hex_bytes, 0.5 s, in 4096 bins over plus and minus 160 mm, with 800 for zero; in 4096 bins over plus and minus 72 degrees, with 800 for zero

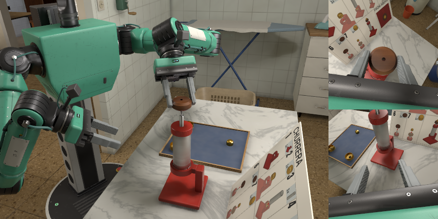R -147 400 611, 83 53 20, 23 0 -97, 59. L 34 322 652, 14 69 -71, -98 0 -20, 52. Base. Camera 633, -2 47 88, 100 3 0

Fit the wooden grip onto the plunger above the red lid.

8008008008008008007627A98018538008008009D0800800800
